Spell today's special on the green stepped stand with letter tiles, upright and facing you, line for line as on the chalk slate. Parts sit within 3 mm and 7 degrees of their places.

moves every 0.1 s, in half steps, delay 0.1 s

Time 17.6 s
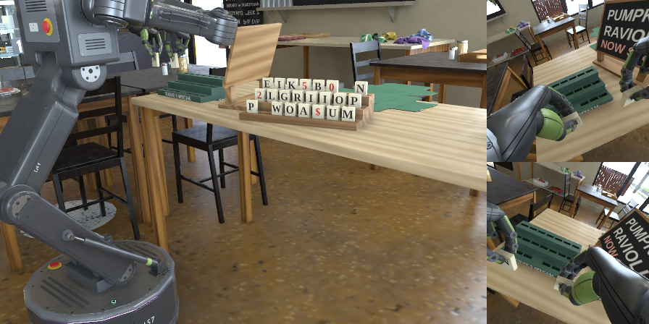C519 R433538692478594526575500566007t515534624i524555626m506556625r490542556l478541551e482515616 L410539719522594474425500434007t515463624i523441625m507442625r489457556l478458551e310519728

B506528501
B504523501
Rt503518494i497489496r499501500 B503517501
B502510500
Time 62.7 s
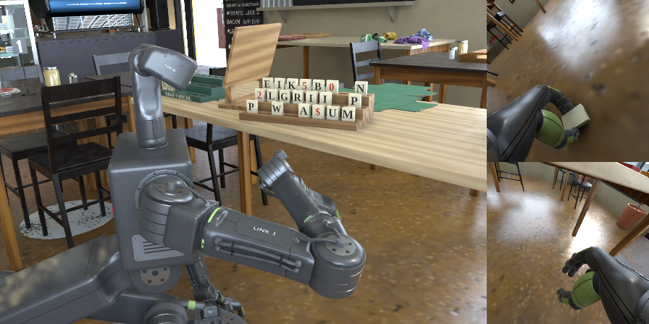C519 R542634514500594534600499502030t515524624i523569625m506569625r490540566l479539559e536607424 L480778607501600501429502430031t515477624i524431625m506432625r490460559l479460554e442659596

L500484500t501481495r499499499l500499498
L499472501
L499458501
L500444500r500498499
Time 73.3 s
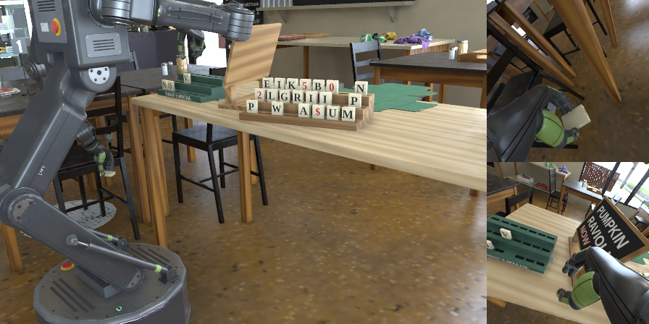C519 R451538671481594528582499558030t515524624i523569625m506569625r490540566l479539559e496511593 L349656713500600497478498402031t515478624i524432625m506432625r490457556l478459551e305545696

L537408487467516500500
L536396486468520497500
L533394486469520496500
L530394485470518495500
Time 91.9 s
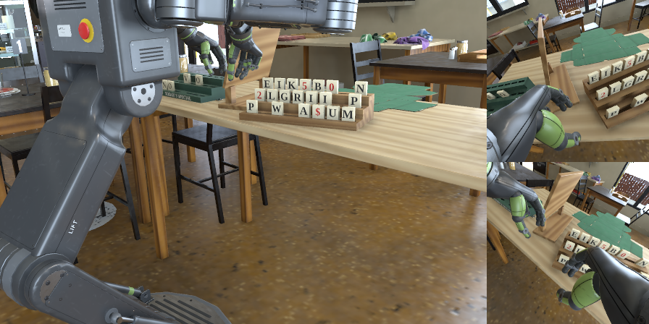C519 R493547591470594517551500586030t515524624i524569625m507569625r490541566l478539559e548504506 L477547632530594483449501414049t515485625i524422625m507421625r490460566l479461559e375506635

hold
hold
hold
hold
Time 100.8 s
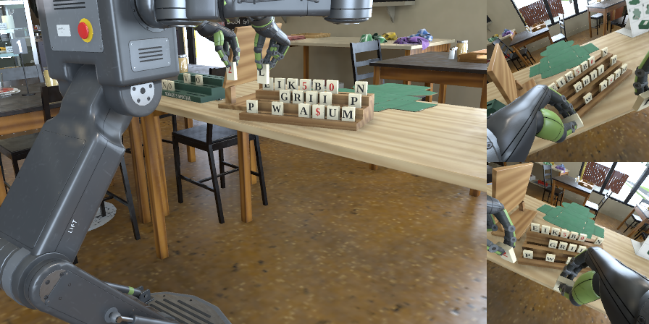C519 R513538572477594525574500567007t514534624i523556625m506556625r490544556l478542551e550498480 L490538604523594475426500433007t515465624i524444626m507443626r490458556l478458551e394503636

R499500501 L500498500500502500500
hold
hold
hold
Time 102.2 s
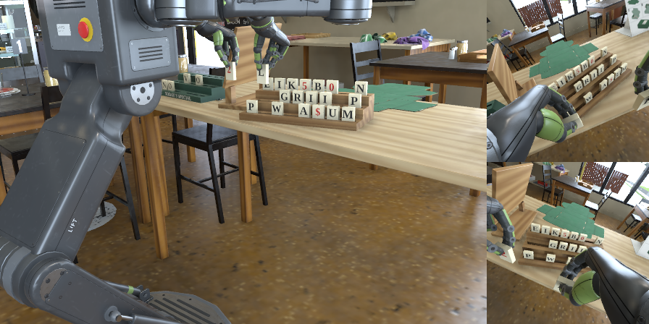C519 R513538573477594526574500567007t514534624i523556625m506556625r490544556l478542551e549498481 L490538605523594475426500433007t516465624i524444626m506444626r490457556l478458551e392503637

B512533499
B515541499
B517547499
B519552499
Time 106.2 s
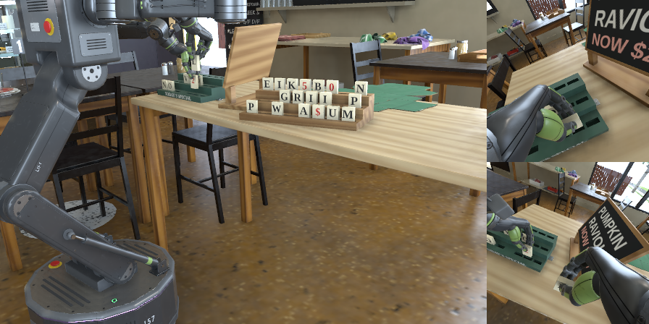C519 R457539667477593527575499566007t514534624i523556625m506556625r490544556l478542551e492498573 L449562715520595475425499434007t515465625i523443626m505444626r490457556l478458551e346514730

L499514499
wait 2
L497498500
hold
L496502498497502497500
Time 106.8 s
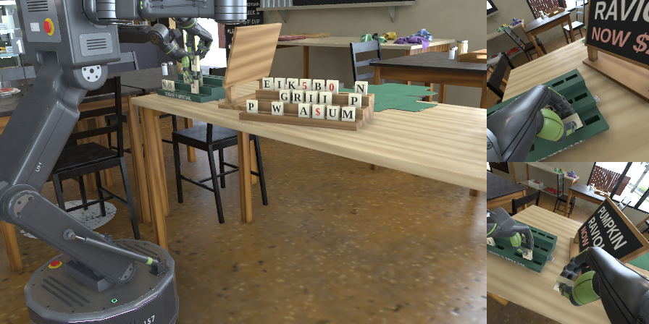C519 R457539667477593528576499565007t514534624i523556625m506556625r490544556l478542551e492498573 L449566715520595476425499434007t515465625i523443626m505444626r490457556l478458551e347516729

L494506500496502496500
Rt502516495i499491497 L497508503
L500508503
L500508500
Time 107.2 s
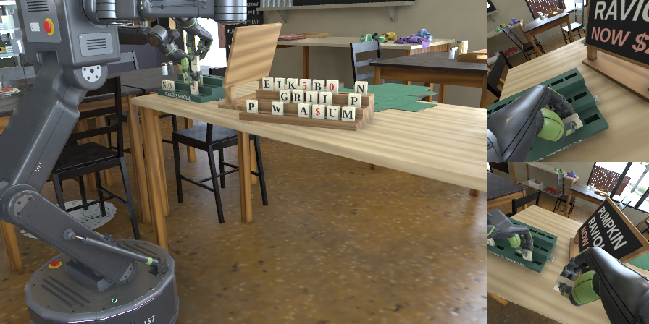C519 R457539667477593528576499565007t514534624i523556625m506556625r490544556l478542551e492498573 L449567715522594474424499435007t515465625i523443626m505444626r490457556l478458551e345517729

L500508500
L499508499
L496508498t501481493m500509496
hold
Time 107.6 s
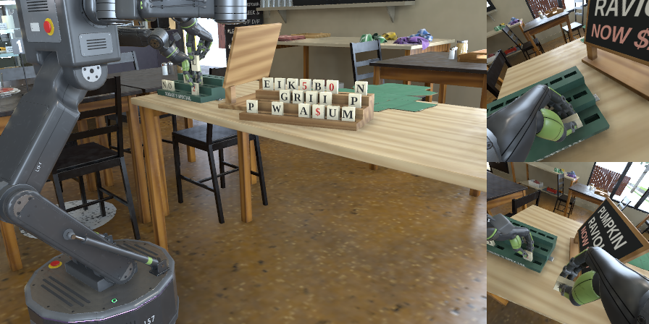C519 R457539667477593528576499565007t514533624i524555625m506556625r490544556l478542551e492498573 L450570715522594474424499435007t515465625i523444626m505444626r490457556l478458551e346519729

L497500500
hold
hold
L499500499t501485495i499509497m500507497
R498498504 Lt500494498i500503499m500503499
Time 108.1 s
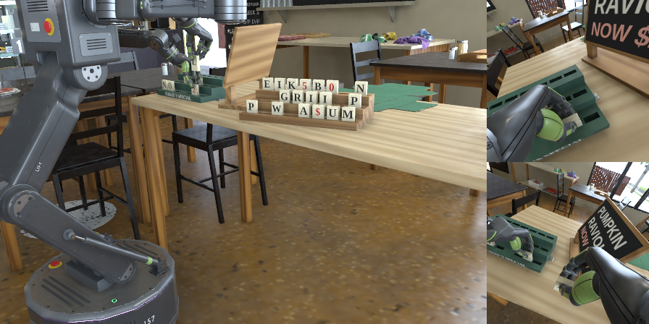C519 R457539667477593528576499565007t514533624i524555625m506556625r490544556l478542551e492498573 L449570715522594474424499435007t515465625i523443626m506443626r490457556l478458551e345519729

R499498525 L497494500t500501500i500499500m500499500
R500498552 L497486500t500503500i499497500m500497500
R502498578 L497472500t500504500i500495500m500495500
R501500595 L497460503t500511499i500487499m500487499r500501502l500500502e500474508
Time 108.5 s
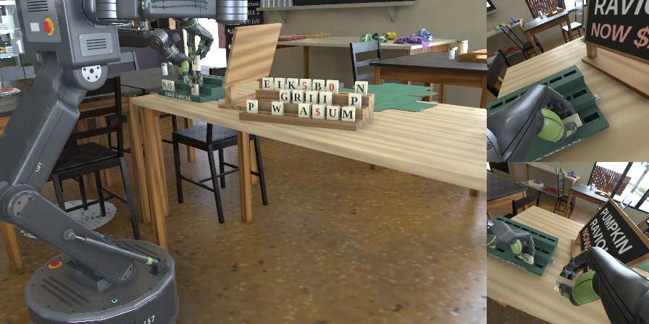C519 R457539673477593528576499565007t514533624i524555625m506556625r490544556l478542551e492499579 L449570715522594474424499435011t515467625i523442626m506442626r490457556l478458551e345519729

R501502600 L491442508t500508500i501490500m500490500r500502506l501502505e492464512
R501502600 L481430518r500501504l501503506e483462514
R501504600 L468430533m500499500r500503504l500502503e464464514
R501508600 L454442548500500500500t501500500r500502504l500500502e450466514
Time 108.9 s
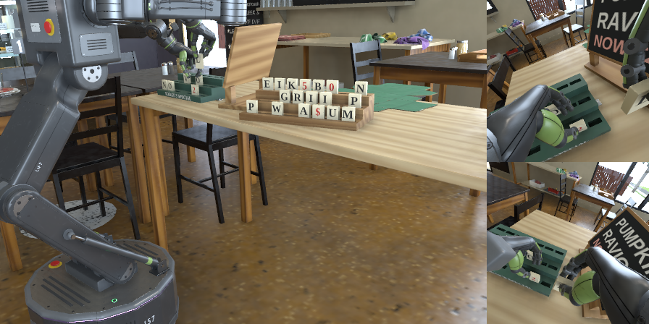C519 R458540695477593528576499565007t514533624i524555625m506556625r490544556l478542551e491500599 L448558717522594474424500435031t514476624i523431626m506431626r490459560l479460555e343512731

R502514599 L446456559l500500502e442474511
R501520595 L441470563e436478508
R503532579500502500500 L438482566499498499500r500499502l500500502
R502546558 L440486564
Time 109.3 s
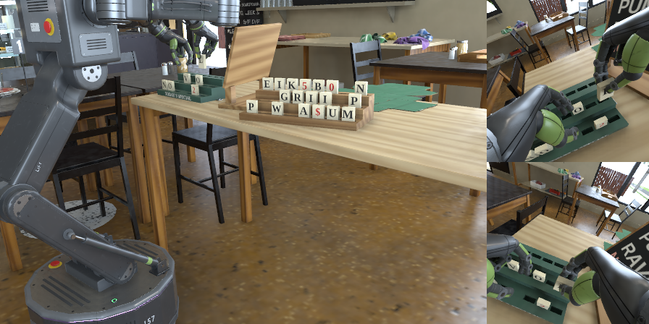C519 R458544717477593528576499565007t514533624i524555625m506556625r490544556l478542551e485502617 L437549730522594474424500435030t515476624i524431626m506431626r490461564l478460558e331506734

R502556528t503517494i498491496 L446492556l501500501
R501558507501500499500 L457494545
R503548497 L477496525
R502534496 Ll500501501
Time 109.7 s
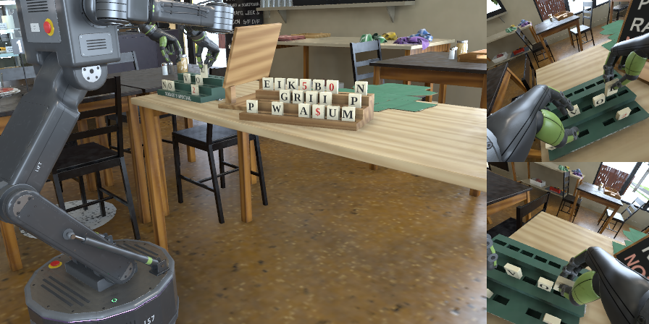C519 R458555725477594527576499565007t515533624i524555625m506556625r490544556l478542551e481508624 L425547743523594474425500434030t515476624i524431626m506431626r490460566l479460559e319505733

R502518496 L500498497
hold
hold
L500498497
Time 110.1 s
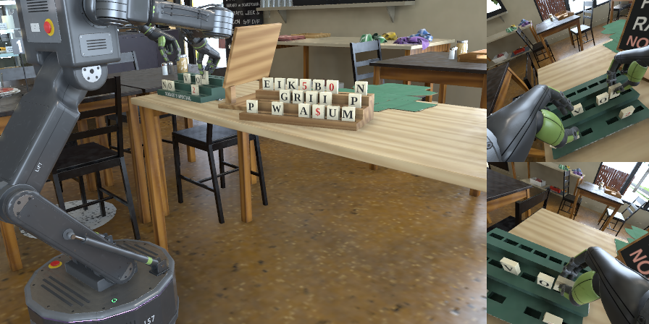C519 R459560725478593528576499565007t515534624i524555625m506556625r490544556l478542551e481510623 L424547744523594474425500434030t515476624i524431626m506431626r490460566l479461560e318505733

hold
hold
L502498496
R502496496 L503498494
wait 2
R500498497
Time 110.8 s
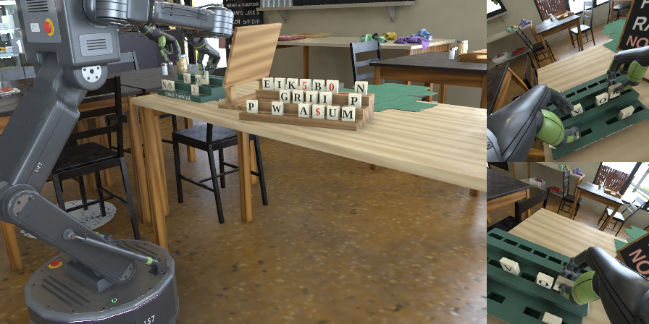C519 R459560725478593528576499565007t515534624i524555625m506556625r490544556l478542551e481510623 L424547744523594474425500434030t515476624i524431626m506431626r490460566l479461560e319505733

hold
R502500496
R500502494499500499500
R500502494
R499502496499500499500
R500504497
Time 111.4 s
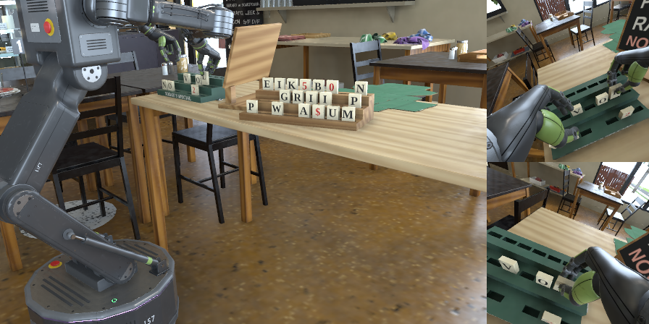C519 R459561724478594527576499565007t515534624i524555625m506556625r490544556l478542551e481510623 L424547744523594474425500434030t515476624i524431626m506431626r490460566l479461560e319505733

R503506500
R503506500
R501508499
R500508497
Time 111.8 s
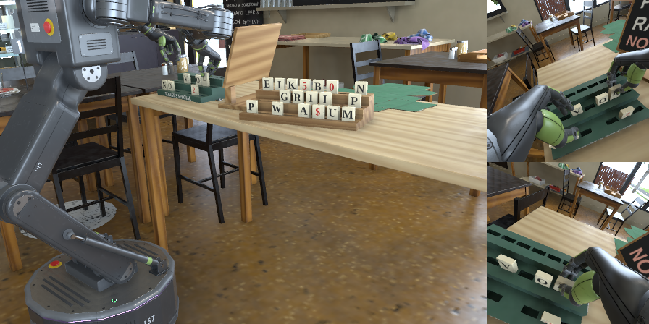C519 R459562724479594527576499565007t515534624i524555625m506556625r490544556l478542551e481511623 L424547744523594474425500434030t515476624i524431626m506431626r490460566l479461560e319505733

R500508497
R499506499
hold
hold
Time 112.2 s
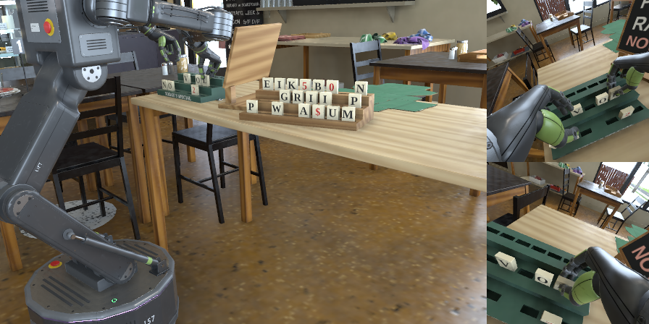C519 R459565724479594527576499565007t515534624i524555625m506556625r490544556l478542551e480512623 L424547744523594474425500434030t515476624i524431626m506431626r490460566l479461560e319505733

hold
R500500497t501509498i499495499m500495498
Rt500501500i500499500m500499500
R500494497t500498500i500502500m500502500
R500484497t500496500i500504500m500504500
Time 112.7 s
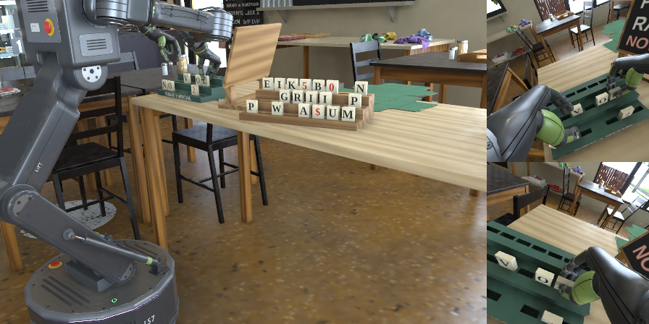C519 R459565724479594527576499565009t514532624i524556626m506556626r490544556l478542551e480512623 L424547744523594474425500434030t515476624i524431626m506431626r490460566l479461560e319505733

R500472497t500490499i501513499m500514499r500499502l500499501
R499460493t500490500i500513500r500496504l501498505
R500448473500496500500t500496500i500509500m500509500r500499505l500499504 L502496487501496499500
R499444452500490500500m500502500r500497505l501498504 L504496477501494499500
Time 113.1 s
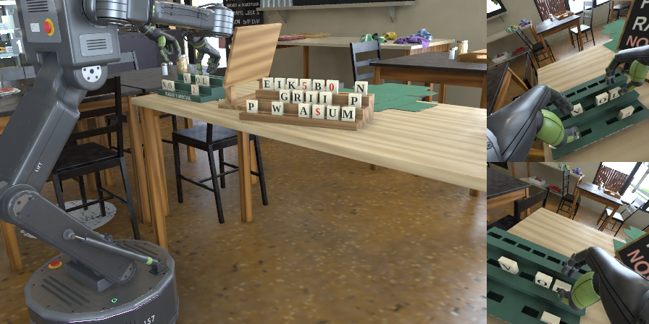C519 R459558724479594527576499565031t514523624i524568625m506569625r490541558l479540553e481510623 L424547743523594474425500433030t515476624i524431626m506431626r490460566l479461560e319505733

R500452429499488501500r500500506l500499504 L508496468501490501500
R499466414499488501500l501499504 L510496461501488501500
R499476405500488500500l500501503 L511496459500488500500
R498484404500486500500r500500502l500500502 L508498462500488500500
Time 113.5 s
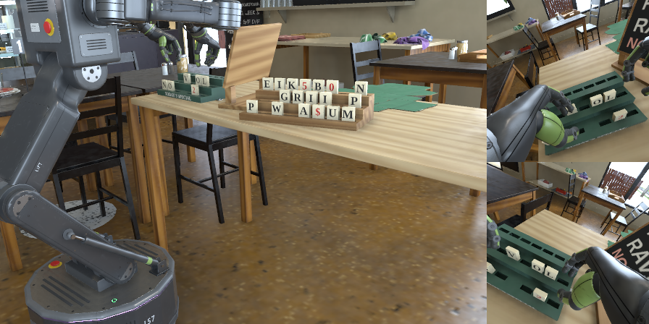C519 R459549708476594525570499571030t515524624i524569625m506569625r490540565l479539558e488505611 L426546737525594477431501428030t515476624i524431626m506431626r490460566l479461560e320505733

R496488405499486501500l500500501 L508498462500488500500
R496490405499486501500 L508498459500488500500e521498502
R496492405499486501500 L507498461501486501500
R496494405499486501500 L507498461501486501500
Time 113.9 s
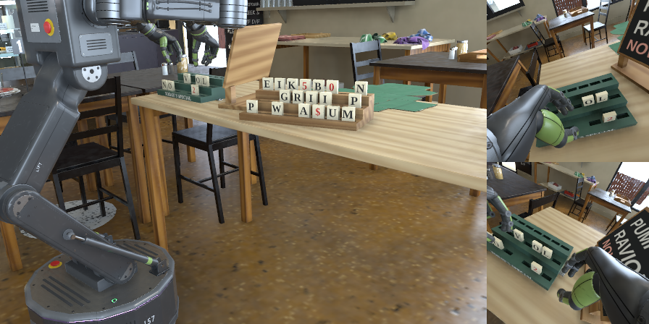C519 R459547687474594522562499578030t515524624i524569625m506569625r490540566l478539560e492503591 L428547728527594479438500422030t515476624i524431626m506431626r490460566l479461560e324506734

R498496407499488501500 L510496461500488500500
R498498407499488501500 L508498462500488500500
R496498416499488501500 L507498466500490500500
R497498435500490500500 L504498472500492500500
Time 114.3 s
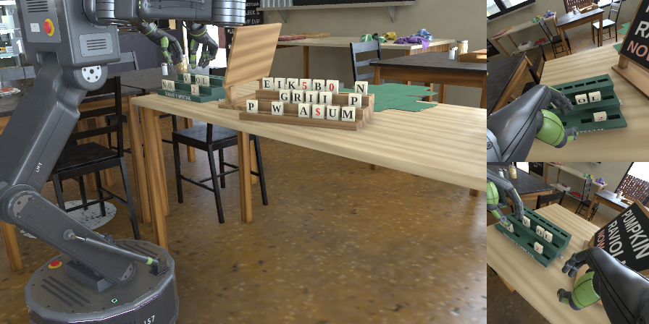C519 R458546666471594519555500584030t515524624i524569625m506569625r490540566l478539560e491500568 L430546720529594482446500416030t515476624i524431626m506431626r490460566l479461560e330507734

R497498465500494500500 L502498485
R498498489 L499500496500498500500
hold
hold
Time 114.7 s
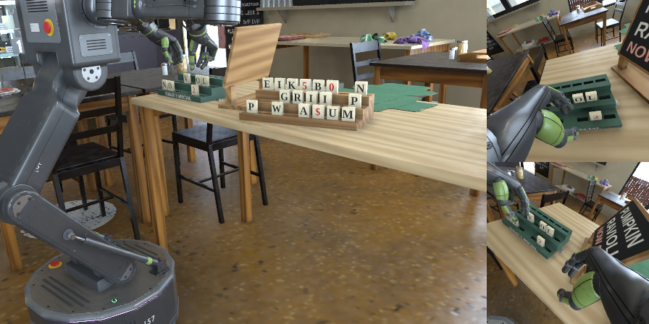C519 R458546659471594518552500586030t515524624i524569625m506569625r490540566l478539560e488499558 L431546717529594483448500414030t515476624i524431626m506431626r490460566l479461560e333507733

hold
hold
R496498498 L496496498
hold
R496498501
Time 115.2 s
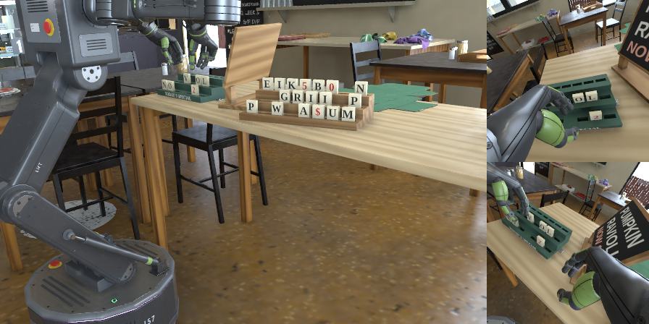C519 R458546660471594518552500586030t515524624i524569625m506569625r490540566l478539560e488499558 L431547718529594483448500414030t515476624i524431626m506431626r490460566l479461560e333507733

L497498500
hold
hold
R499498499 B499498500
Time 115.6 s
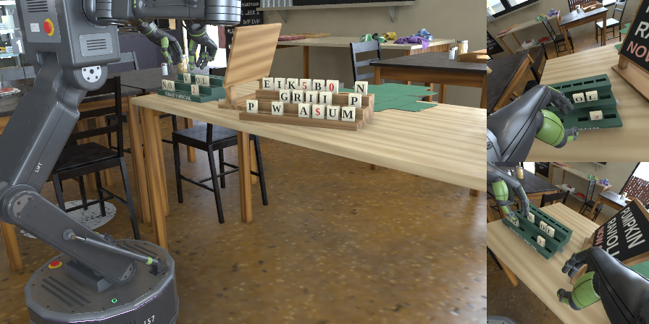C519 R458546660470594518552500586030t515524624i524569625m506569625r490540566l478539560e488499558 L431546718529594483448500414030t515476624i524431626m506431626r490460566l479461560e333507733

B497493500
B494485500
B491476500
B488468500
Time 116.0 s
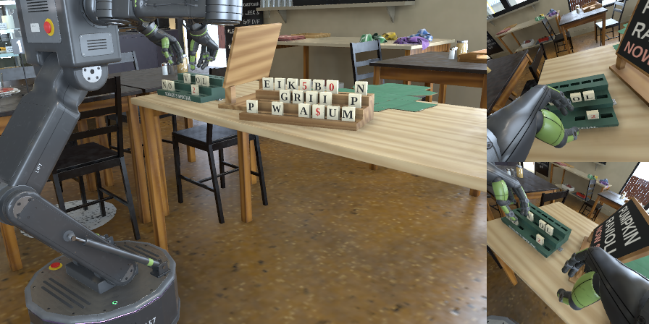C519 R459546656471594517552500586030t515524624i524569625m506569625r490540566l478539560e489499555 L432547714530594482448500414030t515476624i524431626m506431626r490460566l479461560e334507730

B486461499
B484456499
B481451500
B479446500
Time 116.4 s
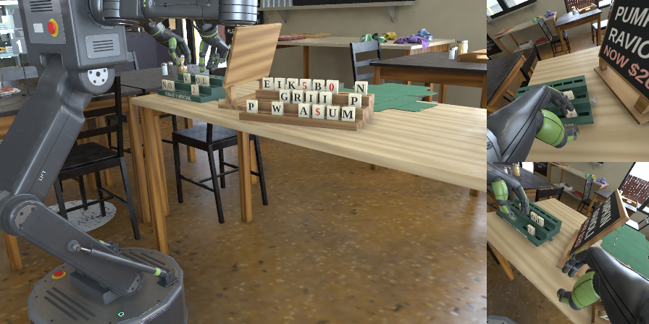C519 R469546639471594518552500585030t515524624i524569625m506569625r490540566l478539560e498499539 L443546697529594483448500414030t515476624i524431626m506431626r490460566l479461560e343507715

B478442499
B478440499
B477438499
B477438500
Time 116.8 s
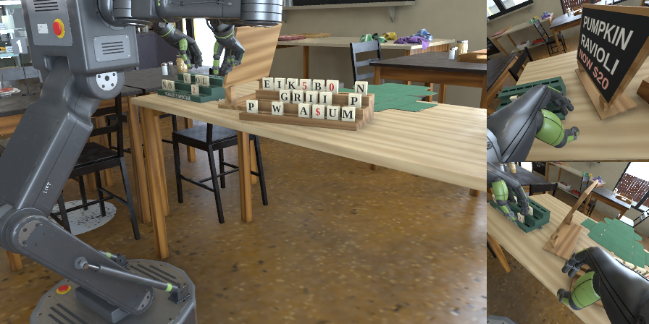C519 R483546615471594518552500585030t515524624i524569625m506569625r490540566l478539560e511499516 L456546673529594483448500414030t515476624i524431626m506431626r490460566l479461560e356507692

B477439500
B477440499
B478443499
B480447499
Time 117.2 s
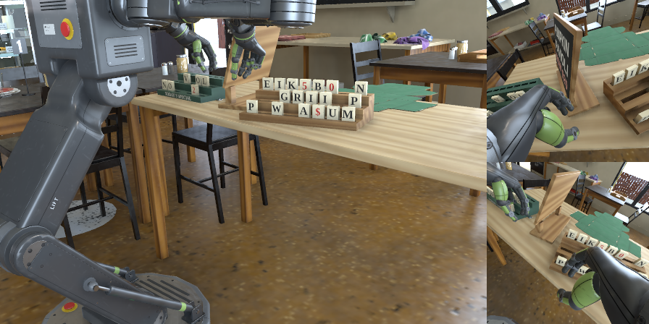C519 R497546589471594518552500585030t515524624i524569625m506569625r490540566l478539560e525499491 L470546647529594483448500415030t515476624i524431626m506431626r490460566l479461560e371507667

B482452500
B484457500
B487464500
B489471499
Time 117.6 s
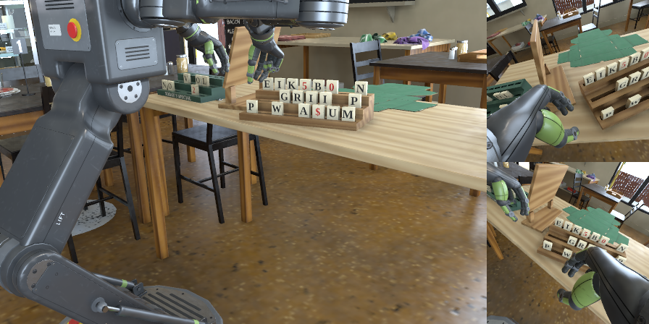C519 R508546570470594518552500585030t515524624i524569625m506569625r490540566l478539560e536499471 L481546628529594483448500415030t515476624i524431626m506431626r490460566l479461560e382507647

B492479499
B495487500
B498494500
hold
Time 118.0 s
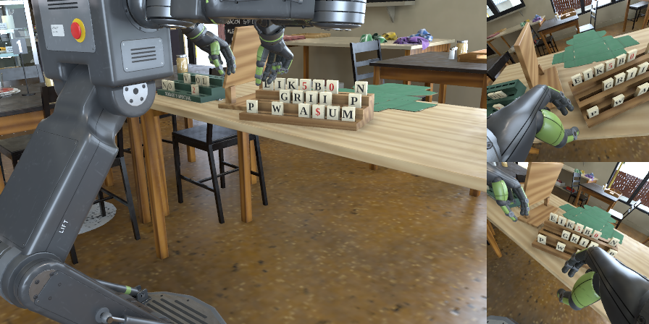C519 R512546562471594518552500585030t515524624i524569625m506569625r490540566l478539560e541499461 L486546620529594483448500415030t515476624i524431626m506431626r490460566l479461560e387507637

hold
hold
hold
hold
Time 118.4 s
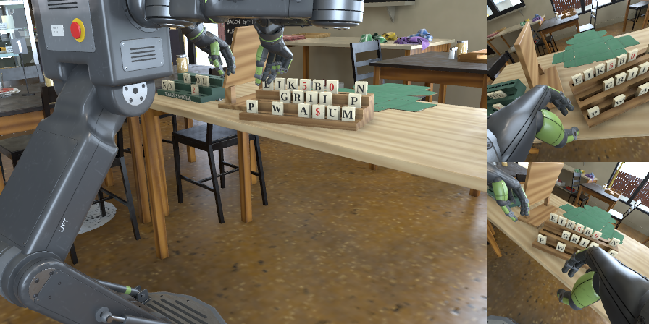C519 R512546563471594518552500585030t515524624i524569625m506569625r490540566l478539560e541499461 L485547621529594482448500415030t515476624i524431626m506431626r490460566l479461560e387507637

hold
hold
hold
R518498513 L508498500
R539498527 L518498499
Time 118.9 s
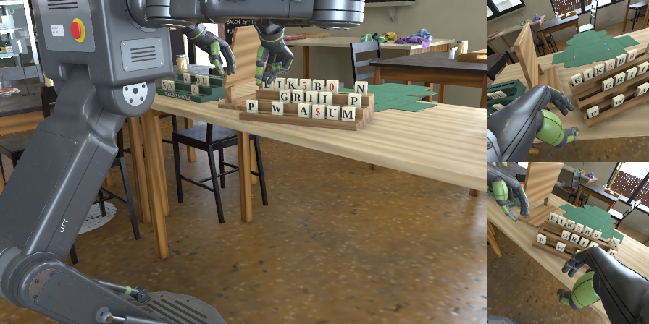C519 R512546563471594518552500585030t515524624i524569625m506569625r490540566l478539560e541499460 L486546621529594482448500415030t515476624i524431626m506431626r490460566l479461560e388507637

R557498540 L531500498
R568500549500498500500 L538502500
R573502552 L538504500
R573504552 L537508501
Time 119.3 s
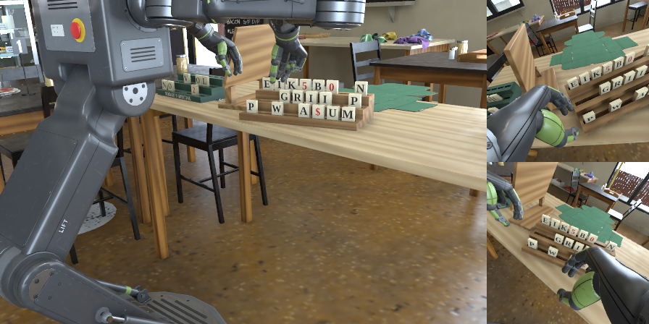C519 R524547571470594518552500585030t515524624i524569625m506569625r490540566l478539560e543500466 L492547621529594482448500415030t515476624i524431626m506431626r490460566l479461560e394508636

R573506552501500499500 L535512500
R572510551 L533516500501498499500
R570516549503498500500e507504548 L527522500
R566524548 L521528499
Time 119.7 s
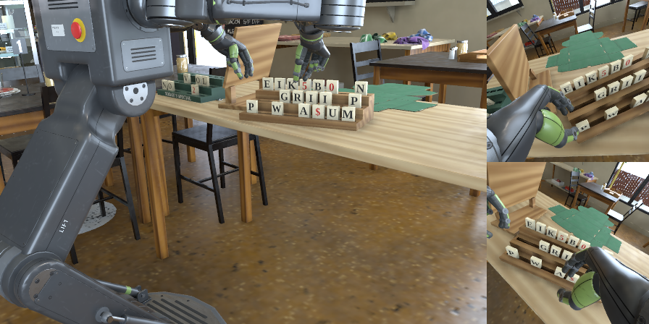C519 R541549583470594517551500586030t515524624i524569625m506569625r490540566l478539560e545502476 L501550621529594483448500414030t515476624i524431626m506431626r490460566l479461560e402510635

R555536539 L514530500
R536546527 L506530500
R518540513 L500526500e503508497
R503524503 L496520498
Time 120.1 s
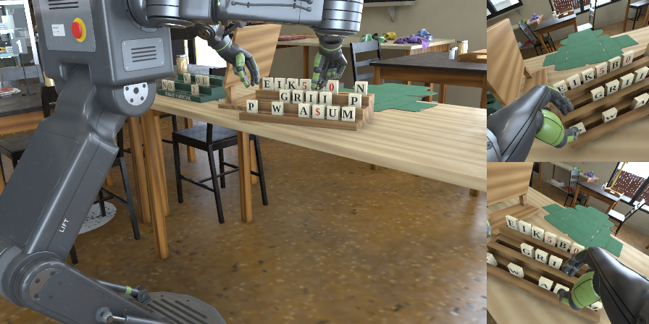C519 R553557591469594518551500586030t515524624i524569625m506569625r490540566l478539560e546504485 L505557621529594483449500414030t515476624i524431626m506431626r490460566l479461560e405514633

R496510498 L496510498
R496502498
hold
hold
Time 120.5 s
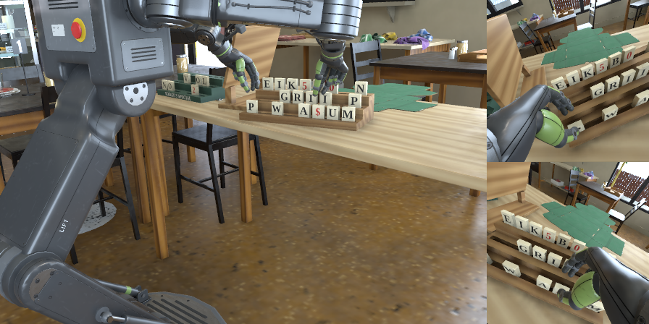C519 R554561592470594518551499586030t515524624i524569625m506569625r490540566l478539560e546506486 L504560621530594483449501414030t515476624i524431626m506431626r490460566l479461560e404514633

hold
hold
R497496500
hold
hold
R496496501
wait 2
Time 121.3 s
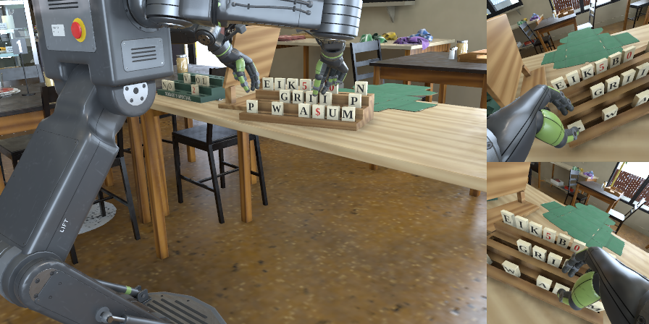C519 R554561592470594518551500586030t515524624i524569625m506569625r490540566l478539560e546506486 L505560621530594483449501414030t515476624i524431626m506431626r490460566l479461560e405514633

R499518499t500505500i499496500m500496500 L499516499497500500500t500495500i500507500m500506500
R500538497 L499536499
R500544497i500495500m500496500 L497542500t500495500i500507500m500506500
R499538499t500504500i500496500m500495500 L497536500t500495500i500507500m500506500
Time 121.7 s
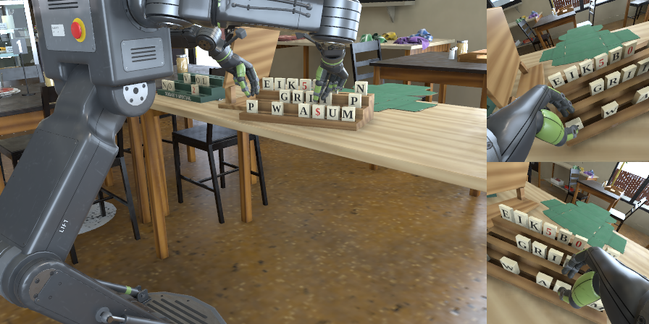C519 R554566592470594518551500586023t515528624i523566625m506566625r490540566l478539560e545508487 L505565621529594482449499414021t515472624i524436626m506436626r490460566l479461560e404516632

R499528499t500504500i500496500 L496528498t500496500i500507500m500506500
R499518499i500495500m500495500 L496520498t500496500i500507499m500506500
Rt500504500i500495500m500495500 L497508500t500495500i500508499m500506499
Rt500504500i500495500m500495500 Lt499500500i500502500m500506500
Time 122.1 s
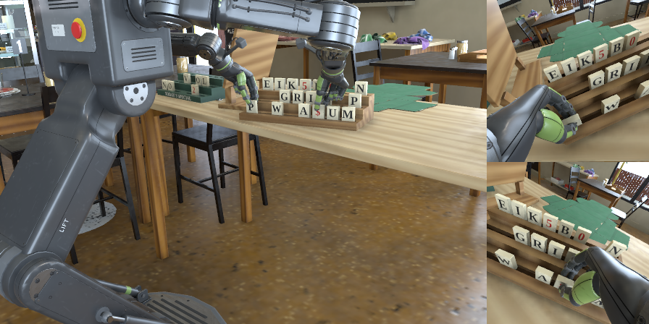C519 R554572591470594518551500586013t515532624i524561625m506561625r490540566l478539560e545511487 L505571621530594482449499414010t515468625i524444626m506443626r490460566l479461560e404520631

Rt500504500i500495500m500495500 Lt500495499i499503499m500502499l500500499
Rt501500500i500498500m500499500 Lt501487495i498505497m500504497r500500498l500500498
R497490500t501507498i499497499m500497499r500500499l500500499 L499490499t502480493i498508496m499506495r500500497l501500497
R496480501t502515495i499495498m499495497r500500497l501500497 L499480499t502480493i498509496m499508496
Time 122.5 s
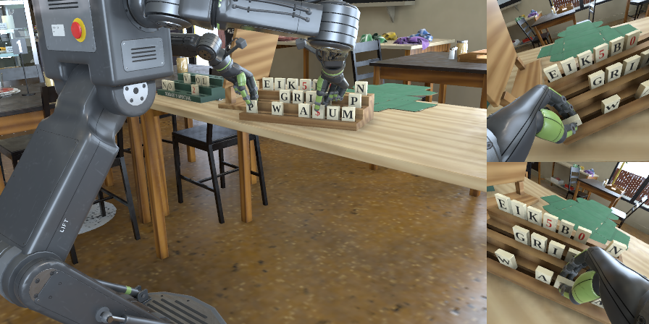C519 R554572592470594518551500586010t515533625i524557626m506558626r490540566l478539560e545511487 L505571621529594482449499414008t515467624i524445626m506444625r490460565l479461559e404520631

R497464500t502520493i498492497m499492496 L497464500i498510496r500500497l501499497e503480506
R496452498t502518493i498492496r500500497 L496452501r500500497e503472509
R497442500t502518494i498490496m500491496r500500497l501501497 L497442500l501500498e504472507
R494434500 L497438500r500500497l500500498e504470507
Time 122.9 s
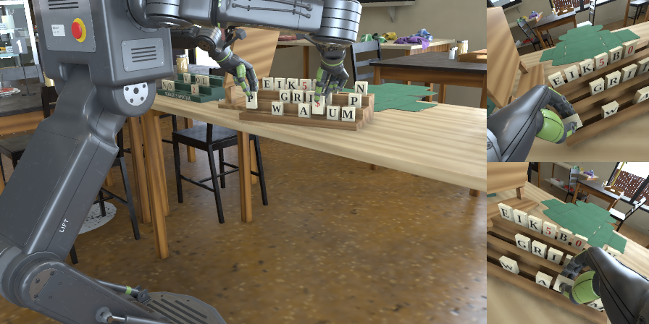C519 R554564592470594518551499586007t515536624i523558625m506557625r490540563l479539557e545508486 L504563621530594482449499414007t515466624i524445625m506444625r490460561l479460555e404517632

R480424502499504499500t501517494r500500497 L494434505500504500500e495466510
R462420503499510499500r500500497l500500498 L487436509500510500500r500499497l500500498e485468511
R435428506500514500500 L474440519500514500500e467466514
R415444508500516500500r500501497l500500498 L461446526500516500500l500499498
